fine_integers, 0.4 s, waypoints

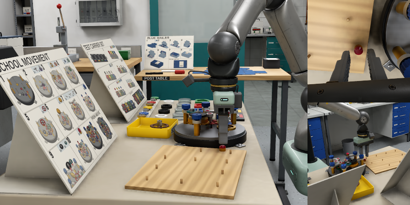R 362 342 44, 0 0 -100, 0 -100 0, 28. Base. Camera 410 1383 337, 12 -97 -19, -99 -12 -2
36197,34220,4422,31368,5,-36,2784,0,0,0

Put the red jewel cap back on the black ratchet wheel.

36294,34265,2226,31393,6,-33,2784,5,-4,0
